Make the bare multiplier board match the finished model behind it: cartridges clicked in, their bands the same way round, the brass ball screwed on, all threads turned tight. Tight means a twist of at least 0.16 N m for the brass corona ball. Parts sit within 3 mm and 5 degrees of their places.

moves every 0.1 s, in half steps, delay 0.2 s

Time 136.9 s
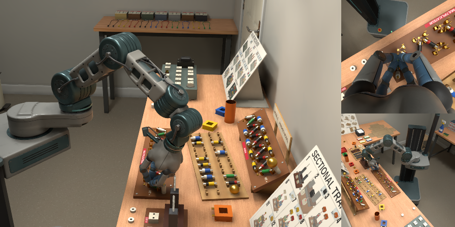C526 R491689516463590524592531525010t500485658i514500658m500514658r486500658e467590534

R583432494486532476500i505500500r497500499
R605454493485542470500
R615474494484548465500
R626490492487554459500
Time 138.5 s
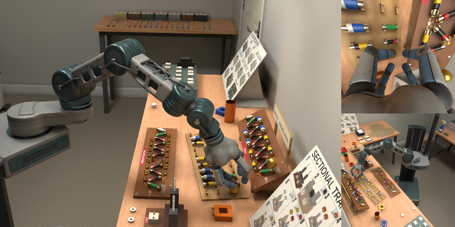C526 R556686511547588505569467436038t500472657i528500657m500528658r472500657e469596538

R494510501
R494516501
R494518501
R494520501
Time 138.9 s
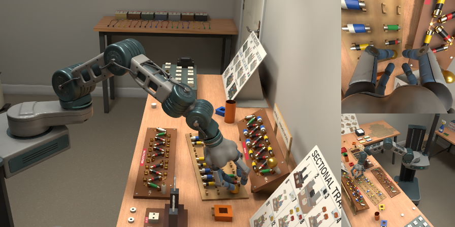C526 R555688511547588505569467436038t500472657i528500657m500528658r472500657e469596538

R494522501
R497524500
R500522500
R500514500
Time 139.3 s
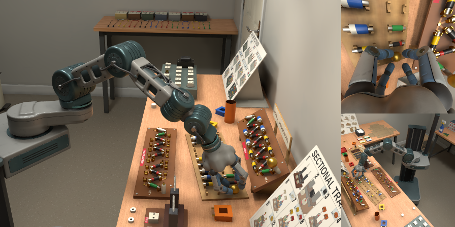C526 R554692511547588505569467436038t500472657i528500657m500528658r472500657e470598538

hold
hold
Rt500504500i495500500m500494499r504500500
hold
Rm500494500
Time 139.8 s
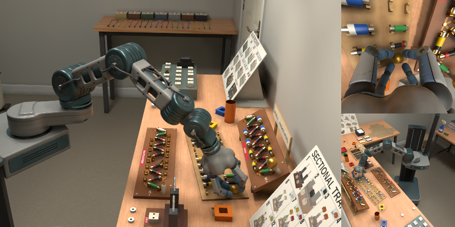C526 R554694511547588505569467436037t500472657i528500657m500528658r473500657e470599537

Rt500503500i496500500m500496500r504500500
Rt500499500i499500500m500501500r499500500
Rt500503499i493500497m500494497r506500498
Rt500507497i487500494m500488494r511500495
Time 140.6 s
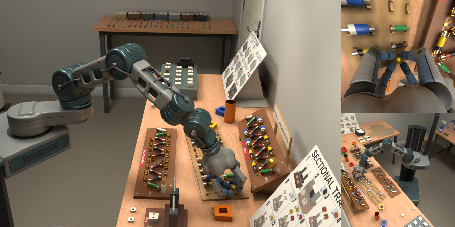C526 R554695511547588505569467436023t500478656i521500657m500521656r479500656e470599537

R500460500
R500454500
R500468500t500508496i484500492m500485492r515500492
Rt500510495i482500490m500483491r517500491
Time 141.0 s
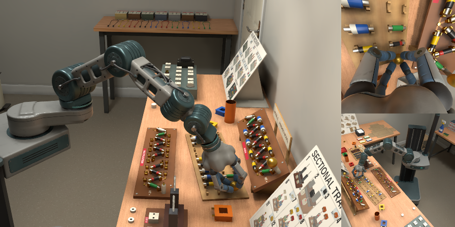C526 R554690511547588505569467436023t500479656i521500656m500520656r479500656e469597538

Rt500511495i480500489m500481490r519500490
hold
R500496500
R500484500
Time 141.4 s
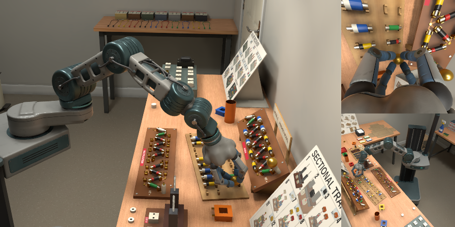C526 R554686511547588505569467436022t500479656i521500656m500520656r480500656e468595538

R496466502497498500500
R482438501486494504500
R459416501475490509500
R422418499467484510500
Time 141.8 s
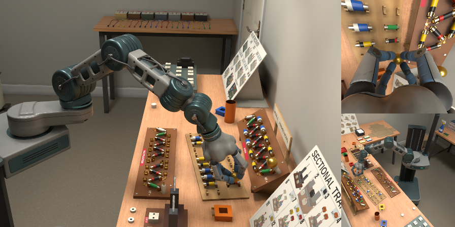C526 R553681511546589503570466437022t500479656i521500656m500520656r480500656e467593539

R386434496463480511500
R363462493471474510500
R355486493485468509500
R357512487512464507500
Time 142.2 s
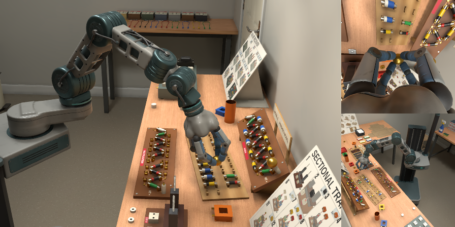C526 R535665510541590488579458456022t500479656i521500656m500520656r480500656e455579552

R369530488535462504500
R396554487543466501500
R423568490538472500500e497540394
R456562498526482500500e505538420
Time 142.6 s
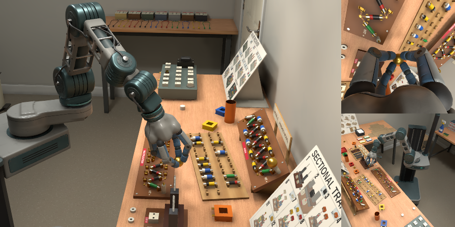C526 R506669509540591509589464474022t500479656i521500656m500520656r480500656e440571550

R480544502513490500500e507526452
R494526501
R498514499t500506497i487500494m500488494r513500494
R498506499
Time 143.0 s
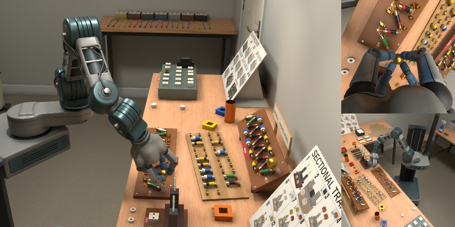C526 R498680509538588528592467479022t500479656i521500656m500520656r480500656e440578533

hold
hold
R500506497
R500512497
R498514499
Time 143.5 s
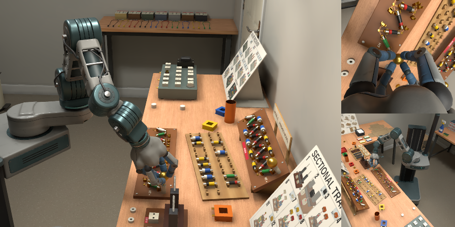C526 R498682509538588528592467479023t500479656i521500656m500520656r479500656e441579532

R499512502
R500508500t500507497i485500493m500486493r514500493
R500506500t500506498i488500495m500489495r512500495
R500504500t500502499i496500498m500496498r504500498
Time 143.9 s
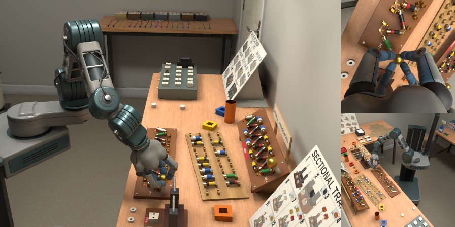C526 R498684509538588528592467479023t500479656i521500656m500520656r479500656e441580531

Rt500499500i501500500m500501500r499500500
Rt500497500i503500500m500503500r497500500
Rt500495500i504500500m500504500r495500500
Rr496500500
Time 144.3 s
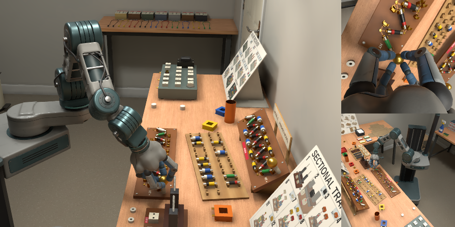C526 R498685508538588528592467479025t500477656i523500657m500522656r478500656e441580531

Rt500498500i504500500m500504500r496500500
Rt500498501i504500501m500504501r497500501
Rt500498501m500504501r497500501
Rt500498501m500503501r497500501
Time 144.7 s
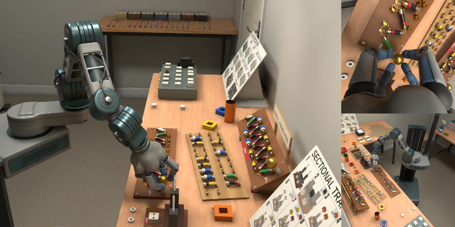C526 R498685509538588528592467479034t500473656i527500657m500526656r474500656e442580530

R500498500t500498501i502500500
hold
Rm500501500
hold
hold
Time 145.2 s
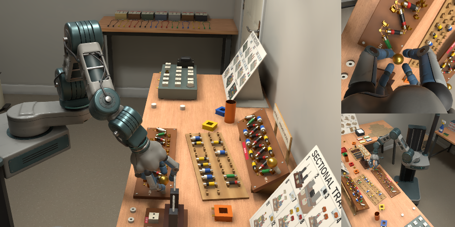C526 R498685509538588528592467479040t500471657i530500657m500529657r471500657e441580531

R498482499t500501500i499500500r501500500
R500468500498498499500m500499500
R502468501491484498500
R503478502481464498500
R505490504470442496500
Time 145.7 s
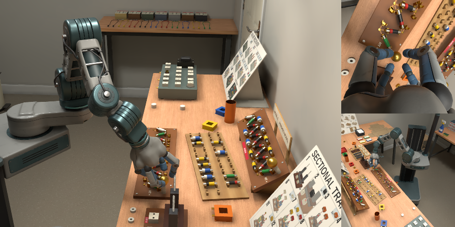C526 R498681508538589527592466481039t500471657i529500657m500529657r471500657e441579532

R505496504462426496500
R506498505461416497500
R506500505463414499500
R503502502466416501500
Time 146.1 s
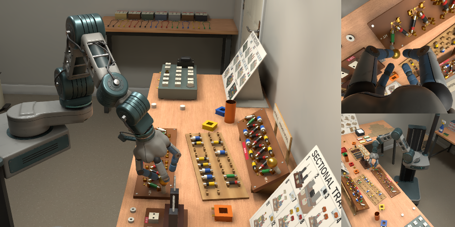C526 R499679509529593521588465531038t500471657i529500657m500529657r472500657e442577537

R502502504469416504500
R503502502472416506500
R503504502475416506500r499500500
R502504501478418508500
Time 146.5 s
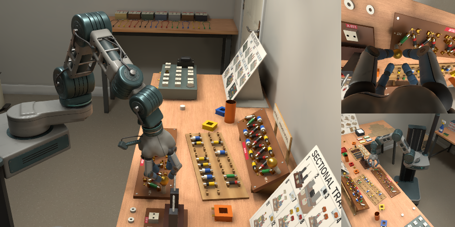C526 R499679509517598513551480584038t500471657i529500657m500529657r472500657e445577543

R502504501480418509500
R503504502484424510500
R503502502487436510500
R502502501492456507500
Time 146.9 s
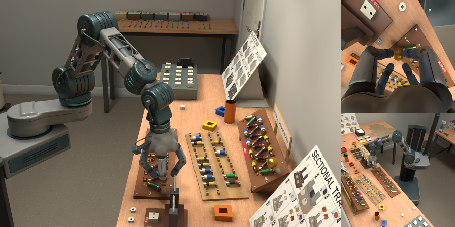C526 R499680509505600505493496600038t500471657i529500657m500529657r471500657e449578547

R499502502496474505500
hold
hold
hold
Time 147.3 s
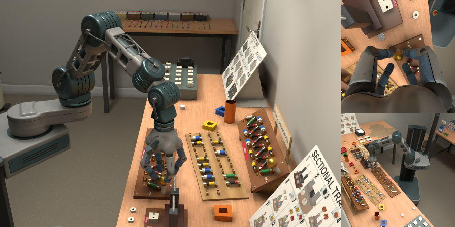C526 R499681509500600500465500594038t500471657i529500657m500529657r471500657e452578549

R502514501
R502526501
R500528500
R500520500t500505500i495500500m500495500r505500500
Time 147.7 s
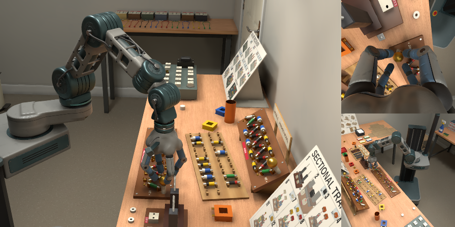C526 R499683510500600500465499594038t500471657i529500657m500529657r471500657e452578549

R499512502
Rt500505500i495500500
R500500500t500505500i495500500m500495500r505500500
Rt500501500i499500500m500499500r501500500
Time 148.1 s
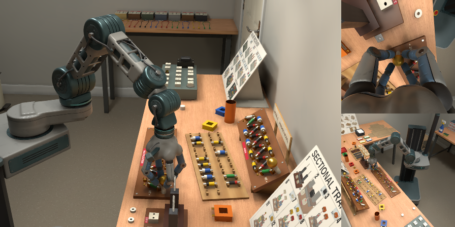C526 R500686510500600500465500594031t500475658i525500657m500525657r474500657e454580548

Rt500505498i492500497m500492497r507500497
Rt500510495i485500493m500485493r514500493
Rt500514493i480500489m500479489r519500490
R500500500500506500500i481500490m500480490
R500498500500546500500t500512494m500481490
R500498500500590500500
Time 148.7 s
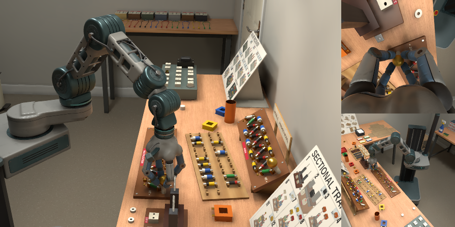C526 R499687510500600500465500594026t500478657i523500657m500523657r477500657e454580548

R500498500500610500500t500513494i481500490m500480490r518500491
R500498500500614500500t500514493i479500489m500479489r520500490e498510509
R500498500499616502500
R500498500499616502500
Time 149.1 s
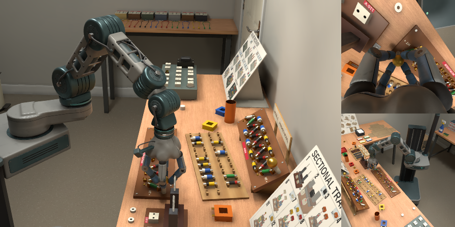C526 R499687510500600501519499598026t500478657i523500657m500523657r478500656e454581548

R500498500500614500500
R500498500500614500500
R500498500500614500500
R500498500500614500500
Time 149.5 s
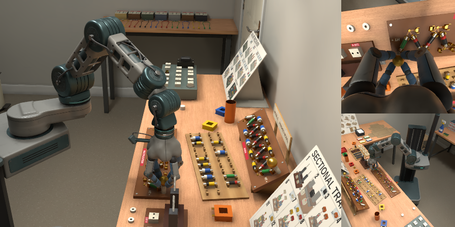C526 R499687510500600500586500551026t500478657i523500657m500523657r478500656e454582549

R500498500500614500500
R500498500500616500500
R500498500500616500500
R500498500500614500500
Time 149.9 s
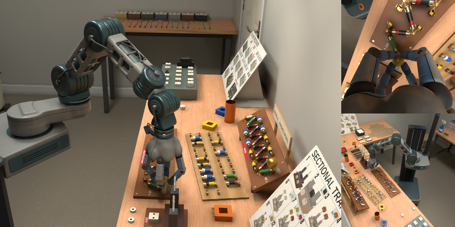C526 R499687510500600500595500469026t500478657i523500657m500523657r478500656e453583550

R500498500500614500500
R500498500500614500500
R500498500500614500500
R500498500500616500500e499510504
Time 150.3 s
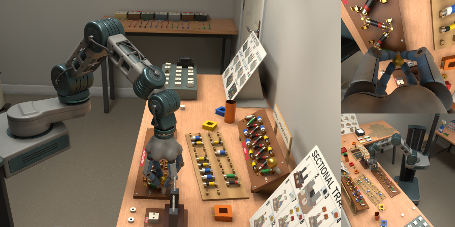C526 R499687510500600500539500408026t500478657i523500657m500523657r478500656e453583550

R500498500500616500500
R500498500500614500500
R500498500500614500500
R500498500500614500500
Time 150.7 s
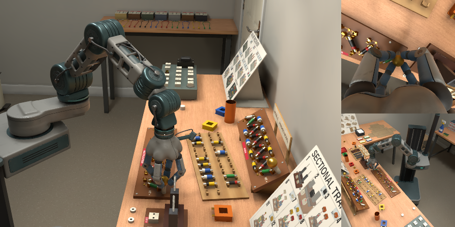C526 R499687510500600500457500410026t500478657i523500657m500523657r478500656e453585551

R500498500498614499500
R500498500498614499500
R500498500500616500500
R500498500500608500500
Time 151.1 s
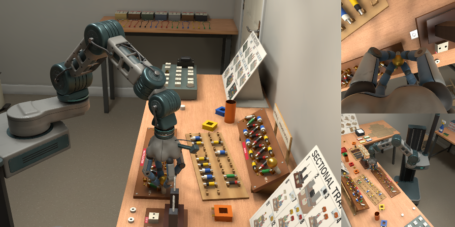C526 R499687510500600500404500473026t500478657i523500657m500523657r478500656e453585551

R500498500500568500500
hold
hold
hold
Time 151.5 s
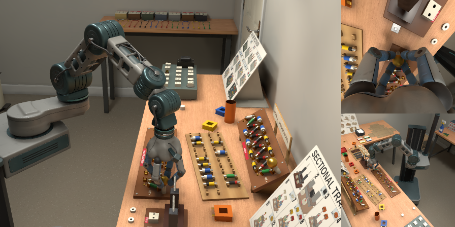C526 R499687510500600500409500542026t500478657i523500657m500523657r478500656e453585551

hold
hold
R500496500
hold
Rm500478488r519500491
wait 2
Rt500507497i489500495m500489495r510500496
Rt500501500i501500500m500501500r500500499
Rt500498500i502500500m500502500r498500500
Rt500496500i504500500m500504500r496500500
hold
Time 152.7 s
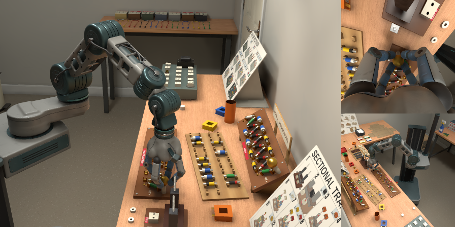C526 R500687510500600500410500543028t500477657i524500657m500524657r476500657e453585551

hold
Rt500498500i502500500m500502500
Rt500498500r498500500
R498500499500474500500
R498500499500428500500i501500500
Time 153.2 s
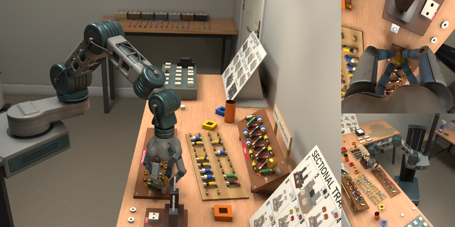C526 R500686510500600500410500543036t500473657i528500657m500528657r473500657e453585551

R500500500500394500500
R502500501500382500500e498500503
R502500501500378500500
R500498500500378500500
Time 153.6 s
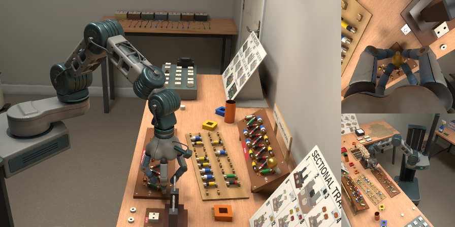C526 R499686509500600500401500488038t500472657i529500657m500528657r472500657e453585551

R498498499500380500500
R498500499500380500500
R502500501500380500500
R500500500502380501500
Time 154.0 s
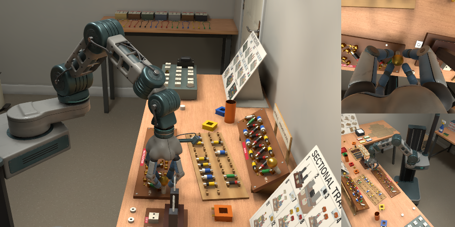C526 R499686509500600500447500415038t500472657i529500657m500528657r472500657e453584551

R500500500502380501500
R500500500500380500500e502504501
R500500500500380500500
R499500502500380500500
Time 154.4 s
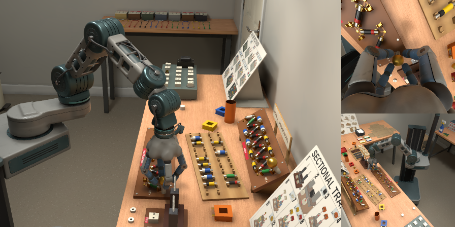C526 R500686509500600500533500406038t500472657i529500657m500528657r472500657e453583550

R498500499500380500500
R500500500500380500500
R502500501500380500500
R500500500500380500500
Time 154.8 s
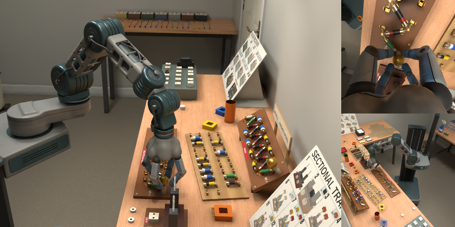C526 R499686509500600500594500467038t500472657i529500657m500528657r472500657e453583550

R500500500500380500500
R500498500500380500500
R500500500500380500500
R500500500500380500500
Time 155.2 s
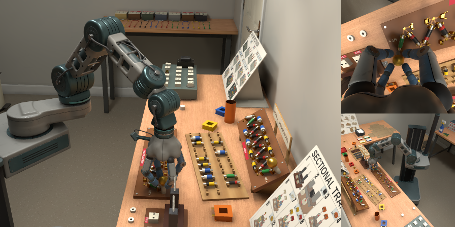C526 R500686509500600500590500543038t500472657i529500657m500528657r472500657e454582549

R500500500500380500500
R500500500500380500500
R500500500500380500500t500504500i496500500m500496500r504500500e499500502
R500500500498380499500
